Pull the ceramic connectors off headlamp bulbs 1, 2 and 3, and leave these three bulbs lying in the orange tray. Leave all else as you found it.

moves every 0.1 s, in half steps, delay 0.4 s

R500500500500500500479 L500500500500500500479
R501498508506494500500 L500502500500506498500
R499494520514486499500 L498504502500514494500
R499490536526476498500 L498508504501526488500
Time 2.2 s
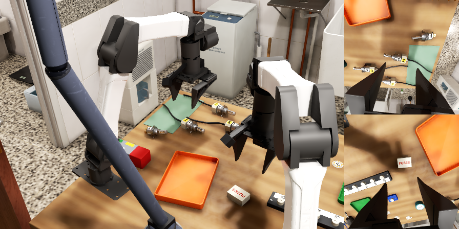C535 R543671432499600499424500565075 L503670505500600499425501566075

R496488550536466495500 L500512506501538482500
R492486557544458497500 L501510510502548478500
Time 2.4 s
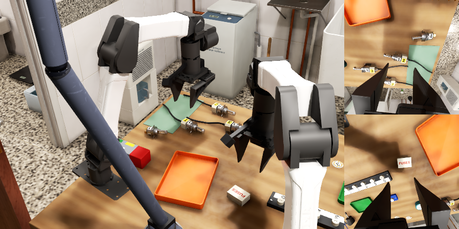C535 R543671432499600499424500565054 L503670505500600499425501566054

R488486557546454499500 L499510512502550476500
R488488555546454499500 L499510510502552476500
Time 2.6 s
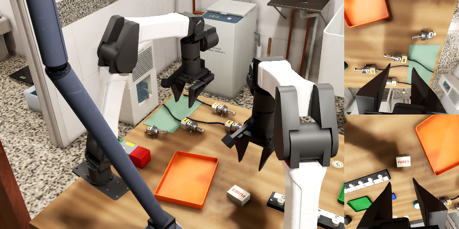C535 R543671434500600502422498562054 L503671506501600499428502569054

R486488557548452498500 L499510510502552476500
R488488557548454498500 L499510510502552476500
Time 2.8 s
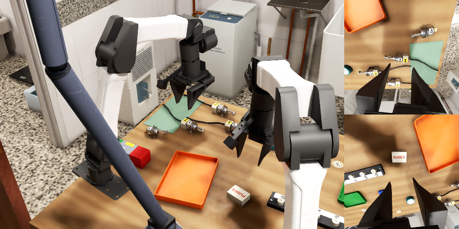C535 R543670439500599513416493553054 L503673506506600498437505577054

R490488557548454498500 L499510510502552476500
R490484557548454498500 L499510510502552476500
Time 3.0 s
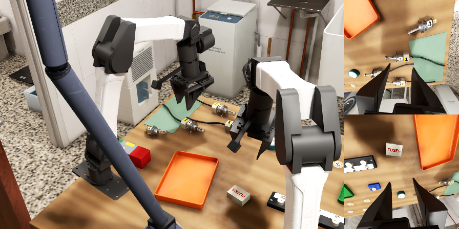C535 R542669444497597526409487540054 L503674507512599497450509586054

R490482555548454496500 L499510510502552476500
R492480555550454496500 L499512510502552476500
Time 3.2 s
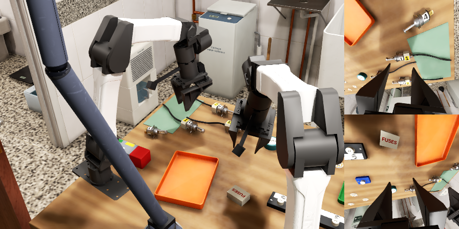C535 R541669449494592538405483525054 L503675508518598495465511593054

R496480554550454496500 L499512510502552478500
R496486554548454498500 L499514508500552478500
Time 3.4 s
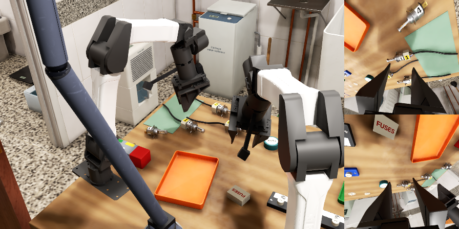C535 R541668454489586549402481510054 L503676509523597492480513597054

R494496555544454499500 L496518504498552478500
R492498553544454499500 L494520502497552480500
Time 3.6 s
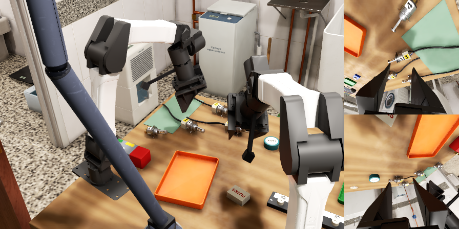C535 R539667459482579559402482494054 L503677509528595488496513599054

R492500555544454497500 L494522500497550480500
R492496557544456497500 L496522504497550480500
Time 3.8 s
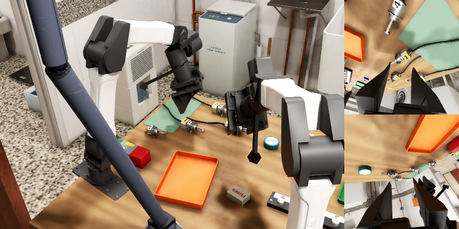C535 R539666463474570566404485478054 L502679510531594484513513598054

R493488563546456497500 L501518510498552478500
R492486559544458497500 L501516512499548480500
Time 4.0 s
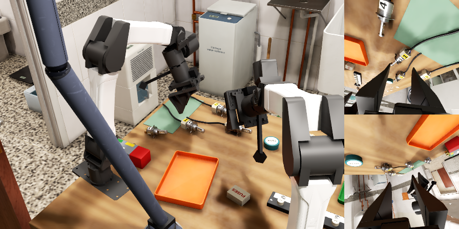C535 R538665468465561571407489464054 L502680511534592479529511595054

R494490549536464497500 L501510512499540482500
R495490538528474498500 L503506512501528486500
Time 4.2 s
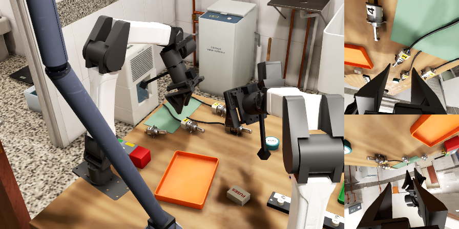C535 R537663473456551574413496450054 L502681512536589474543508590054

R498488530520484499500 L503504508501518490500
R499488520514490499500 L502502506
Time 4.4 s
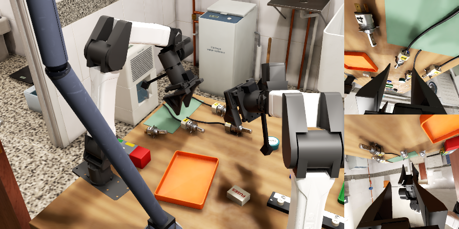C535 R537662478447541574420505440054 L502682512537587468557506582054

R501492514 L502502506498504496500
L502502504
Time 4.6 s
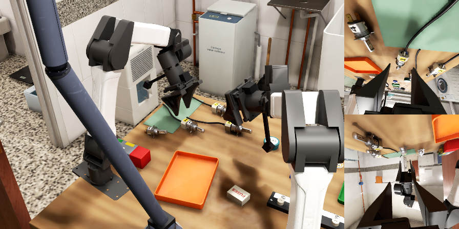C535 R536662482439535571427511433054 L502683513537585464567503575054

hold
hold
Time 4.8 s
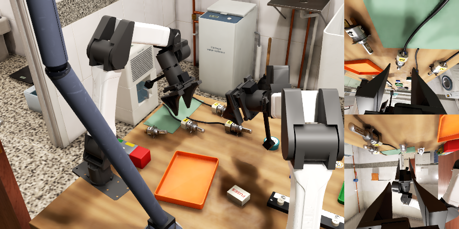C535 R536661483437532571430515430054 L502684513537585463570500571054

L507528489494500500500
R502498506 L512552479490498503500
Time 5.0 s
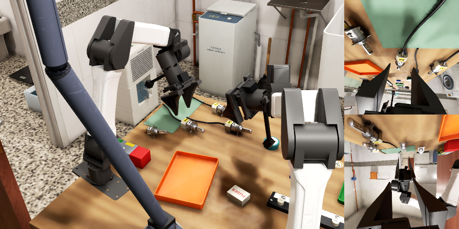C535 R535661484436531570431516430054 L502684514538585462571500570054

L512570473488498503500
L512568473
L510554479
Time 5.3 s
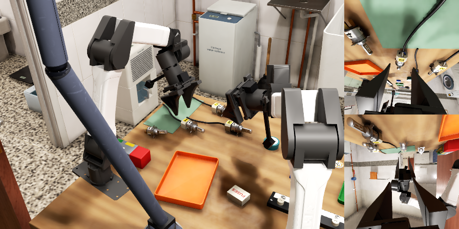C535 R535661484436531570431516430054 L502684514538585462571500570054

L509536485
L505522490
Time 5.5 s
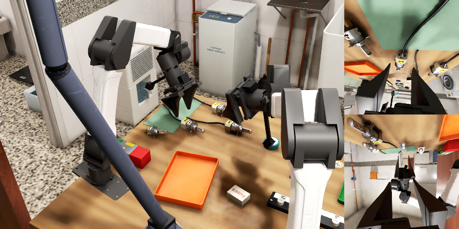C535 R535661484436531570431516430054 L503687513538584461571501571054

L503514492
hold
